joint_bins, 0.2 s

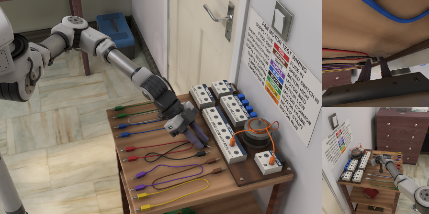R joints -44 81 105 122 126 36 -26, 684 -274 835, 32 -69 -65, 91 42 0, 24. Torso joints 622. Base. Camera 80 -944 1802, 41 61 -68, 83 -56 -1

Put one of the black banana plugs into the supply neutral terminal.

128 128 128 128 128 128 128 1 128 128 128 128
